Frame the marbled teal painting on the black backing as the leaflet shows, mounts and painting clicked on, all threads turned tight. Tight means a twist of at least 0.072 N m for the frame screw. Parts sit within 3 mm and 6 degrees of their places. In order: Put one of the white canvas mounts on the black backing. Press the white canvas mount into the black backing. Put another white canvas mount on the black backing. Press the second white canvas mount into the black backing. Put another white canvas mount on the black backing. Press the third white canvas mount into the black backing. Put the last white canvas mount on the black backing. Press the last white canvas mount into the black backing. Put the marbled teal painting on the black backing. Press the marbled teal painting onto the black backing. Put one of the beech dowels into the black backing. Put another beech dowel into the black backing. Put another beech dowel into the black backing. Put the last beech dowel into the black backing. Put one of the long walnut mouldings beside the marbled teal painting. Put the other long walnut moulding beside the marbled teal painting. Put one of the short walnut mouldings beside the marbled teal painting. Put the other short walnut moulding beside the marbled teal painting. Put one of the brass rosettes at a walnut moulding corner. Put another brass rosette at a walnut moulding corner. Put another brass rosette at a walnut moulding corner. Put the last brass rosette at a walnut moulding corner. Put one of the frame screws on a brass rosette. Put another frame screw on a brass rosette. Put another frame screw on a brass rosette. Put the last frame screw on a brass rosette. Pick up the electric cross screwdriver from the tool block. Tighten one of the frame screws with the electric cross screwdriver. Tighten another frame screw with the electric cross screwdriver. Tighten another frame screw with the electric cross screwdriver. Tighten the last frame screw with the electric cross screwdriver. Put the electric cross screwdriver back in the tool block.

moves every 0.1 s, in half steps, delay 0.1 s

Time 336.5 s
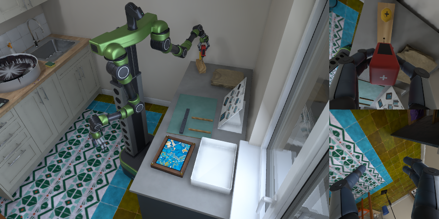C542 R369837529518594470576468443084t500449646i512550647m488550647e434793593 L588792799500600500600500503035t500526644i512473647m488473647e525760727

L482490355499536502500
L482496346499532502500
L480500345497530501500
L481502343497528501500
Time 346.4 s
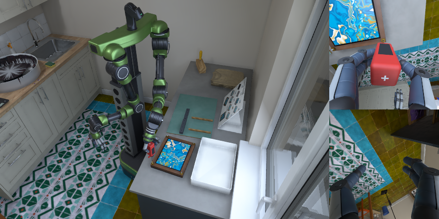C542 R369838528518594471576468443084t500449646i512550647m488550647e434793593 L467804497500600500439500421035t500527645i512474646m488474646e481764595

hold
hold
hold
hold
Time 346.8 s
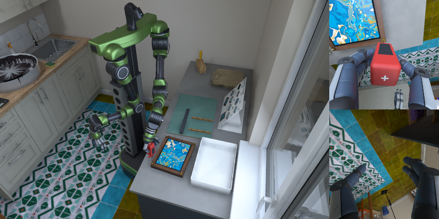C542 R369838528518594471576468443084t500449646i512550647m488550647e434793593 L467804497500600500439500421035t500527645i512474646m488474646e481765595

L502516505
hold
hold
hold
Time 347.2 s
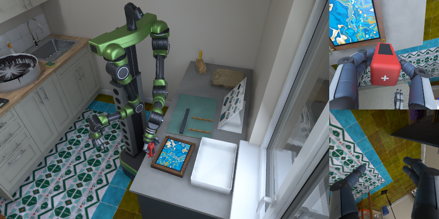C542 R369838528518594471576468443084t500449646i512550647m488550647e434793593 L467804497500600500439500421035t500527645i512474646m488474646e481765595

L499516506
hold
hold
L501516507
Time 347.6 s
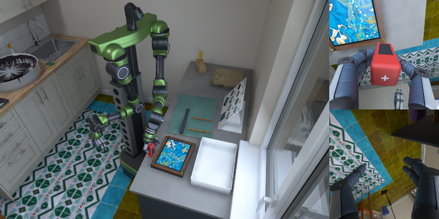C542 R369838528518594471576468443084t500449646i512550647m488550647e434793593 L467804497500600500439500421035t500527645i512474646m488474646e481765595

hold
hold
hold
hold
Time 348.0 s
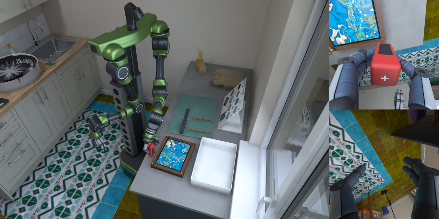C542 R369838528518594471576468443084t500449646i512550647m488550647e434793593 L467804497500600500439500421035t500527645i512474646m488474646e481765596

hold
hold
hold
hold
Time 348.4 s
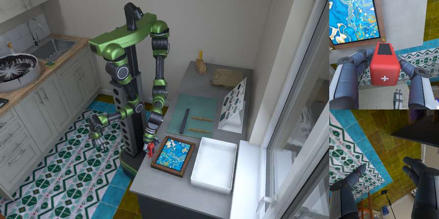C542 R369838528518594471576468443084t500449646i512550647m488550647e434793593 L466804497500600500441500420035t500527645i512474646m488475646e481765596

L503506504503498499500
L502500505503492499500
L502496505503488499500
L503492508500486500500
L506478520500488500500
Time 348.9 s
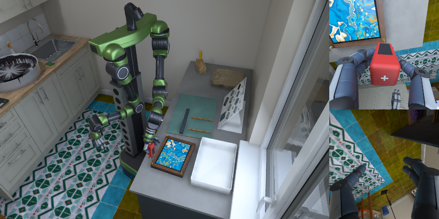C542 R369838528518594471576468443084t500449646i512550647m488550647e434793593 L467804497500600501444500417035t500527645i512474646m488474646e481765596

L513466539
L530464572501492498500
L549476603501490498500
L567488620500488500500
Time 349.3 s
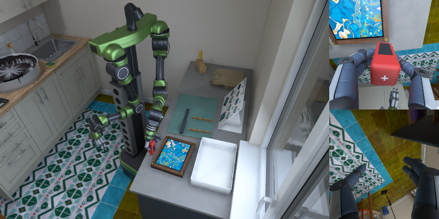C542 R369838528518594471576468443084t500449646i512550647m488550647e434793593 L470800503500600500449500414035t500527645i512474646m488474646e482772602

L583492625500488500500
L598492615
L614492600
L629490574
